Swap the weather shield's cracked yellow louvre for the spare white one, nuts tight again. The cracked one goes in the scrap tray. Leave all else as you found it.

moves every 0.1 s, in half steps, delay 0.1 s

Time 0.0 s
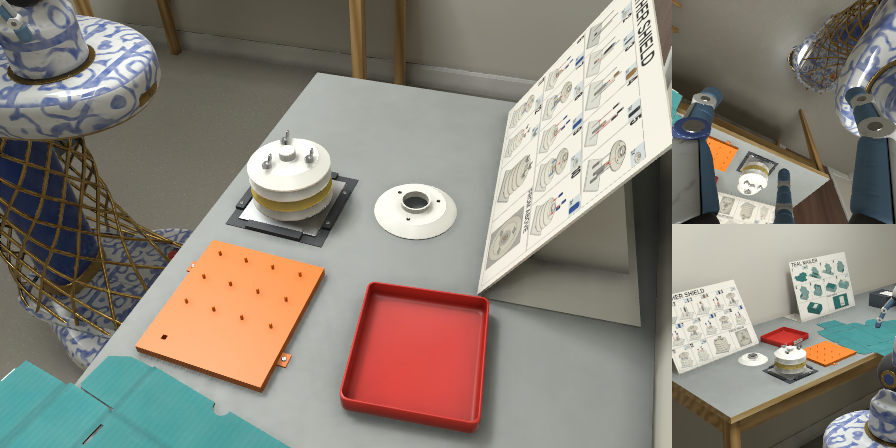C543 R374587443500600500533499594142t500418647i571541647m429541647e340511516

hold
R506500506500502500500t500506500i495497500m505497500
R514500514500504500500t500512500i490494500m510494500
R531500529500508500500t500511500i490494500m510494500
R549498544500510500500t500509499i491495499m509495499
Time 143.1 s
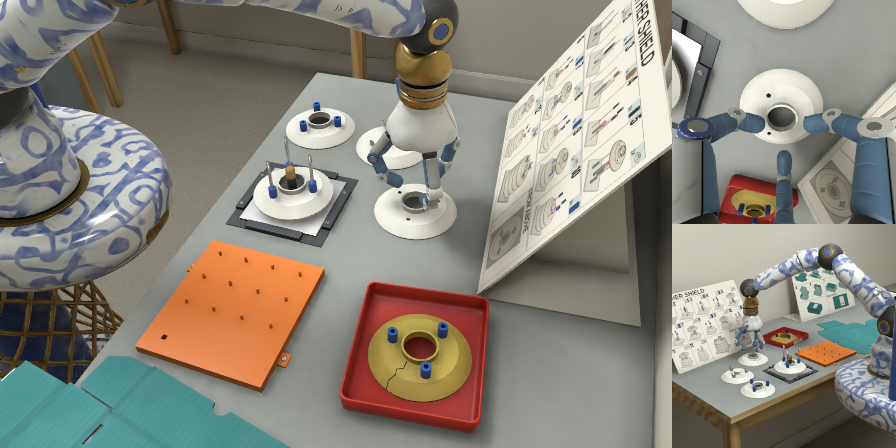C543 R523641421500600500594500466047t500469633i527516633m473516633e452547398

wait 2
R499502501500490500500
R496506501500476500500
R496508501500456500500
R499508501500440500500
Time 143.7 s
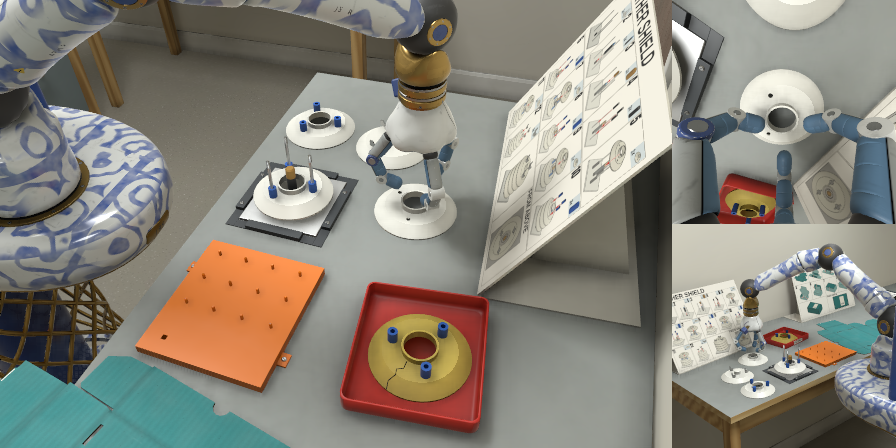C543 R523641421500600500597500474047t500469633i527516633m473516633e452547397

R499510501500448500500e503514483
R497510503500466500500e503512486
R497508500500484500500
R499510499
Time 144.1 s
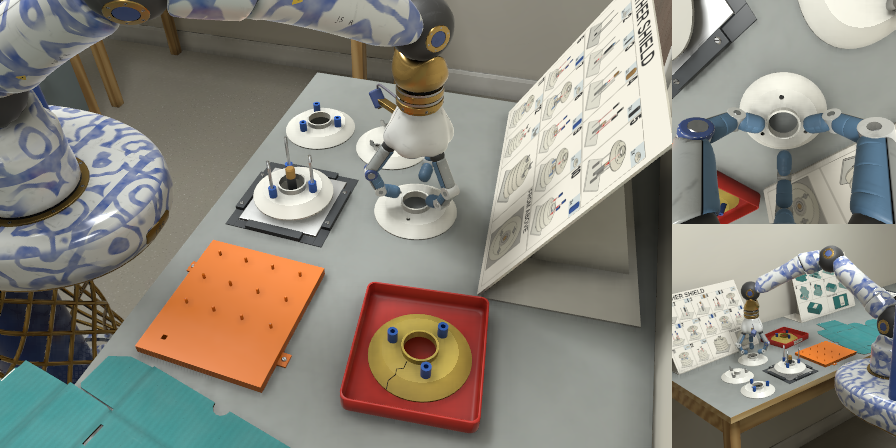C543 R523643421501600500600500510047t500469633i527516633m473516633e452549394

R500516500
R500522500
R500520500
R500512500t500501500i498499500m502498500
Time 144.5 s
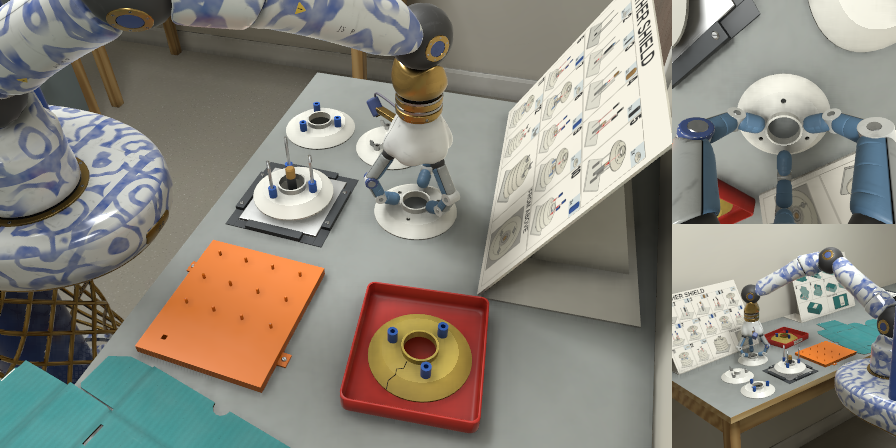C543 R523647421500600500599500512047t500469633i527516633m473516633e453551394

Rt500504500i496497500m504497500
Rm504497500
Rt500503500i496498500m504498500
Rt500502499i498499499m502499499
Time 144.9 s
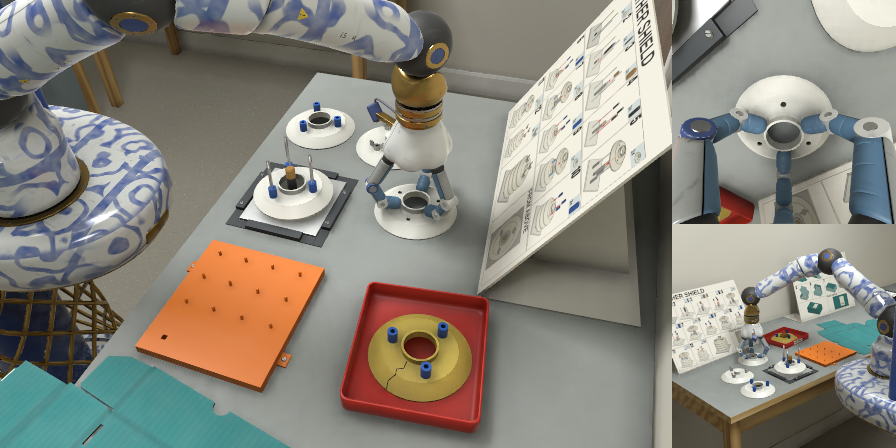C543 R523648421500600500599500512041t500471633i525514633m476514633e453551394

Rt500504498i495498497m504498497
Ri495497497m505497497
R500496500
R500490500
R500480500m504498498
R499470499
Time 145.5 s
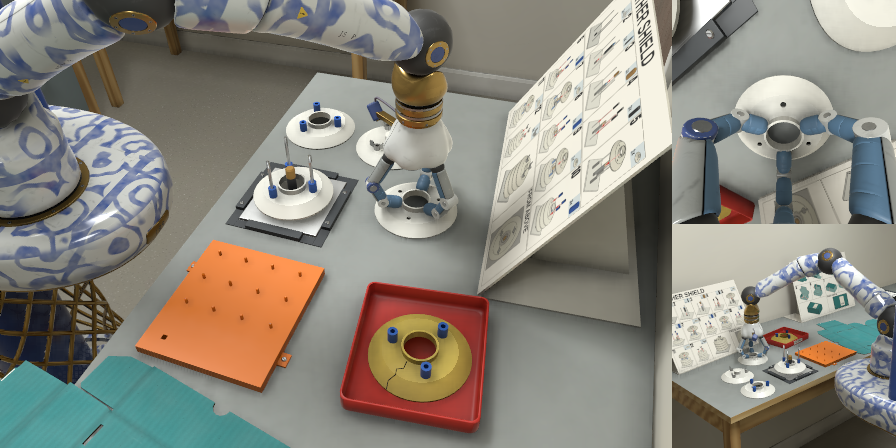C543 R523647421500600500599500512039t500472633i524514632m476514632e453551394

R499464499
R500468500
R500478500
R500488500
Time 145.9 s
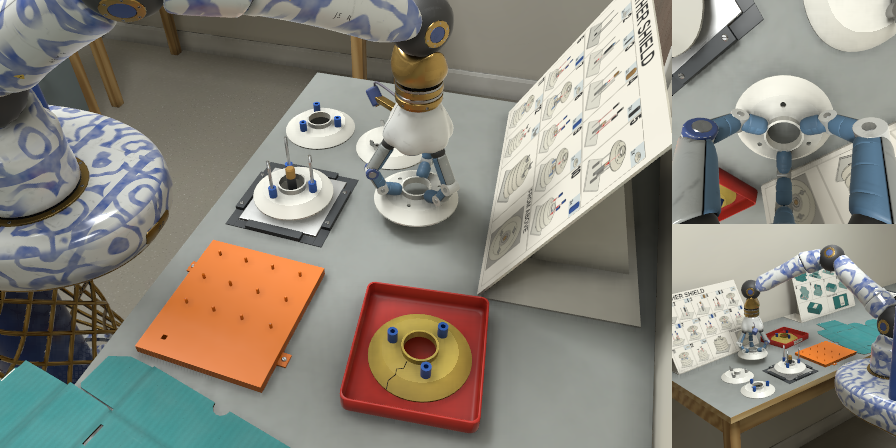C543 R523641421501600500599499512039t500472633i524514632m476514632e451548394

R500494500
hold
hold
hold
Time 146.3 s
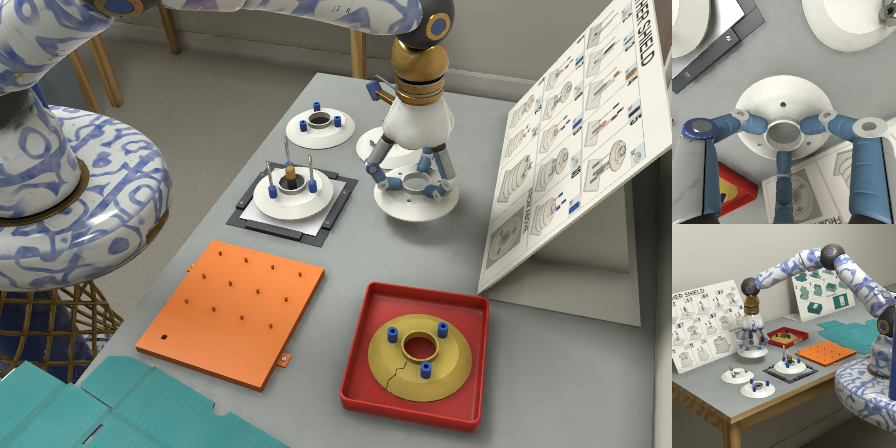C543 R523639421500600500599500512039t500472633i524514632m476514632e451547395

hold
R500496500
R499488501
R499476501
R500464500
R500454500
